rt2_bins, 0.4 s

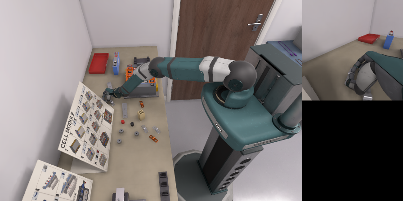R 616 -498 -7, 63 6 -77, 9 -100 0, 0, tips 18 34 106, 19 55 108, 7 44 64. Base. Camera 495 425 936, -16 -65 -74, -97 25 -1

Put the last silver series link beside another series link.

0 128 128 128 128 128 128 244 127 122 130 127 135 130 128 128 128 128 128 128
